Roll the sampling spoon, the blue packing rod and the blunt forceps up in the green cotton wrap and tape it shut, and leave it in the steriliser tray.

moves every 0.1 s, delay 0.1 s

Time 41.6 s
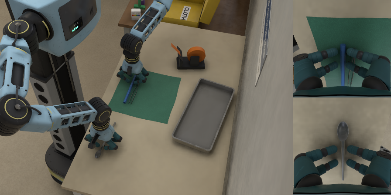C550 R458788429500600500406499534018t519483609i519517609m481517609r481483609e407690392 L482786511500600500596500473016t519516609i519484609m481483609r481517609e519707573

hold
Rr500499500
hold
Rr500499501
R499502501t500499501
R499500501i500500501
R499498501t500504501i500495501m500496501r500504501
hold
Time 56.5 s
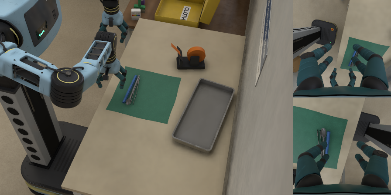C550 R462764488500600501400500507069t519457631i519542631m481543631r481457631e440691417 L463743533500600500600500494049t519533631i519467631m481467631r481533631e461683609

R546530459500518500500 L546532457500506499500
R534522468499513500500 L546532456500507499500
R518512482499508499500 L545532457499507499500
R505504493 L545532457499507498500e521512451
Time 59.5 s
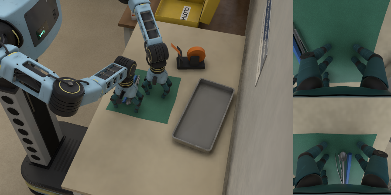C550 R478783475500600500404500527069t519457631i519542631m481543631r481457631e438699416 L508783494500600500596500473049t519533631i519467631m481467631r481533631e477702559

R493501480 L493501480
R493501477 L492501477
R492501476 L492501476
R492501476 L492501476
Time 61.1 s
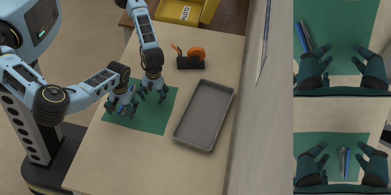C550 R474775461500600500404500527071t519456631i519543631m481543631r481457631e431693403 L504775479500600500596500473050t519533631i519467631m481467631r481533631e477699548

hold
R499499501
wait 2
L499499502
R500499501
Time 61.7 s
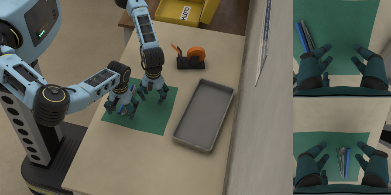C550 R474775461500600500404500527071t519456631i519543631m481543631r481457631e431693403 L504775479500600500596500473050t519533631i519467631m481467631r481533631e477699548

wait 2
R499499501
hold
L499500501
hold
R503496495t500512500i500488500m500488500r500512500 L495498510t500488500i500512500m500512500r500488500
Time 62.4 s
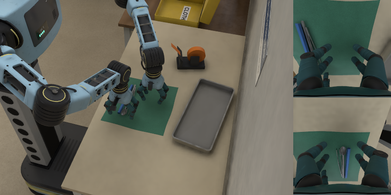C550 R474775461500600500404500527071t519456631i519543631m481543631r481457631e431693404 L504775480500600500596500473050t519533631i519467631m481467631r481533631e477699549

R511489486 L488496525
R514485482t500512500i500488500m500488500r500512500 L480493540t500489500i500512500m500512500r500488500
R512488486t500512500i500488500m500488500r500512500 L475492549t500492498i500512497m500512497r500488497
Rt500512500i500488500m500488500r500512500 L473492553t500498500i500503500m500503500r500497500
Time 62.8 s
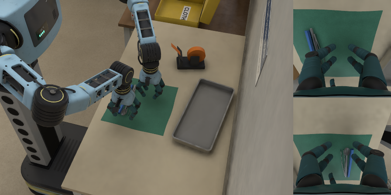C550 R477772457500600500404500527046t519469631i519531631m481531631r481469631e430692402 L500774487501600500596499473025t519521631i519479631m481479631r481521631e478698555

Rt500502500i500498500m500498500r500502500 L472492553t500492497i500512496m500512496r500488496
Rt500509497i500486496m500485496r500515496 L477493545t500501501i500498501m500498501r500502501
Rt500504500i500495500m500495500r500505500 L484495529
Rt500510497i500485496m500485495r500515495
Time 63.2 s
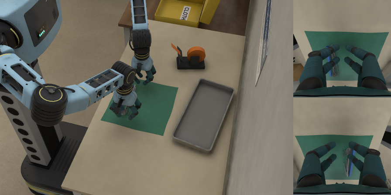C550 R478771456500600500404500527024t519480630i519520630m481520630r481480630e430691402 L492771502501600499596499473015t519516630i519485630m481485629r481515629e478696573

Rt500500501i500501501m500501501r500499501
Rt500498501
Ri500505502
hold
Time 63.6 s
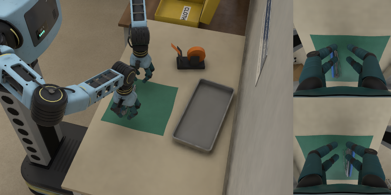C550 R478771456500600500404500527020t519482631i519517630m481517630r481483630e430691402 L491771504500600500596500473021t519519631i519481631m481481631r481519631e477695577

R489502503 L490502504
R473506508 L474506509
R458511513 L460512514e496504513
R451516516 L453517516e496504513
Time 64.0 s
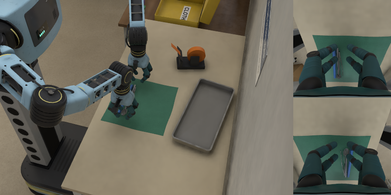C550 R472773458500600500404500527022t519481631i519519631m481518631r481482631e428692400 L486773506501600500596499473021t519519631i519481631m481481631r481519631e476696579

R455519515 L457520514500501500500e496507510
R464523511500501500500 L467523511
R477524507 L479523507
R487523503 L489522504500501501500
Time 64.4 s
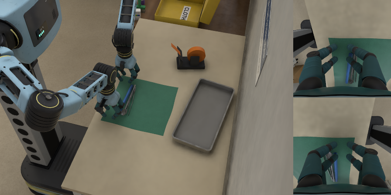C550 R460779461501600499404501528022t519481631i519519631m481518631r481482631e426695399 L475780510501600500596499472022t519519631i519481631m481481631r481519631e475698581

R494517502 L494517502
R497510501
hold
hold
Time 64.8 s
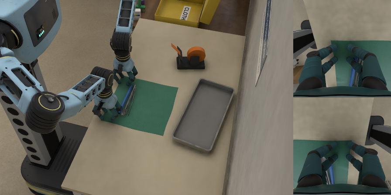C550 R459783462501600500404501528021t519481631i519518630m481517630r481481631e427697400 L473783510501600500596499472021t519519631i519482631m481482630r481519631e475700581

Rt500503499i500496499m500496499r500505498 Lt500497499i500504499m500504499r500495499
Rt500510497i500486495m500486495r500516494 Lt500490496i500514495m500514495r500485495
Rt500516493i500476489m500477489r500525488 L499504500t500484493i500524489m500523489r500476489
Rt500515494i500477489m500478489r500523489 Lt500485494i500522489m500522490r500477489
